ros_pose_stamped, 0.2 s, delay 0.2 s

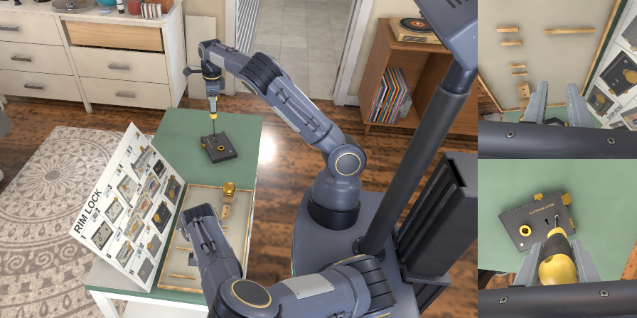R 501 -505 182, 0 0 -100, 23 -97 0, 33. L 452 3 116, 16 -49 -86, 98 -2 19, 22. Base. Camera 290 564 948, 7 -72 -69, -99 -12 3
right_pose: {position: {x: 0.5014, y: -0.5047, z: 0.1824}, orientation: {x: 0.993, y: 0.117, z: 0.000, w: 0.002}}
right_gripper: {position: 0.0333}
left_pose: {position: {x: 0.4521, y: 0.0028, z: 0.1157}, orientation: {x: 0.703, y: 0.659, z: -0.115, w: 0.241}}
left_gripper: {position: 0.0219}
base: {forward: 0.0000, left: 0.0000, turn_left: 0.000}

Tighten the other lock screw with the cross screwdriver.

right_pose: {position: {x: 0.5019, y: -0.5046, z: 0.1858}, orientation: {x: 0.939, y: 0.345, z: -0.002, w: 0.001}}
right_gripper: {position: 0.0000}
left_pose: {position: {x: 0.4524, y: 0.0023, z: 0.1155}, orientation: {x: 0.703, y: 0.659, z: -0.116, w: 0.241}}
base: {forward: 0.0000, left: -0.0001, turn_left: 0.000}
